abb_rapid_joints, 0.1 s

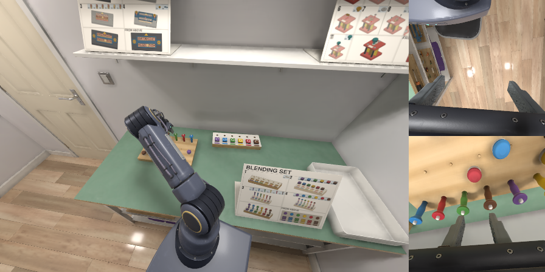R joints 12 55 -47 66 0 38 53, 507 -625 936, 3 -45 -89, 100 7 0, 42. L joints -7 -8 7 127 -20 67 23, 279 209 1109, 0 0 -100, 0 100 0, 110. Torso joints 590. Base. Head -67 46. Camera 4 -75 1606, 27 -64 -72, -92 -39 0
T_ROB_R: MoveAbsJ [12.0,54.9,-46.5,66.2,-0.2,37.9,53.2], vmax, fine, tool0;
T_ROB_R: g_MoveTo 41.8;
T_ROB_L: MoveAbsJ [-7.3,-8.2,6.9,127.4,-20.1,67.2,23.0], vmax, fine, tool0;
T_ROB_L: g_MoveTo 110.0;
Set_torso [590.3];
Set_base [0.0,0.0,0.0];
Set_head [-67.1,45.7];

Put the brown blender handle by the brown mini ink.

T_ROB_R: MoveAbsJ [10.4,58.9,-47.9,62.4,0.1,39.2,57.7], vmax, fine, tool0;
T_ROB_L: MoveAbsJ [-7.3,-8.3,6.9,127.4,-20.0,67.2,23.0], vmax, fine, tool0;
Set_base [0.1,0.0,0.0];
Set_head [-67.0,45.7];
